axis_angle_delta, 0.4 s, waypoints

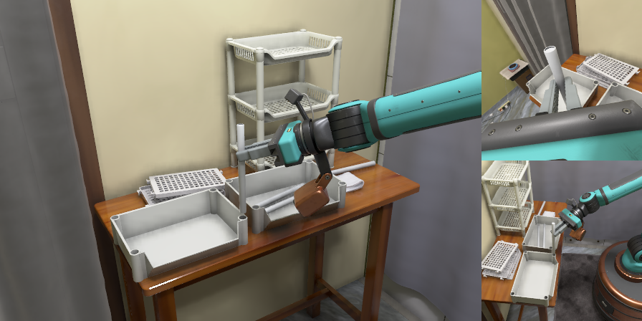R 548 287 220, 60 72 -34, 77 -64 0, 13. Camera -232 623 598, 84 -35 -42, -40 -92 -3

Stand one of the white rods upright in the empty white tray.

position: 0.1 0.2 -2.1; rotation: -0.30 0.79 0.54 0.7; gripper: 0.0
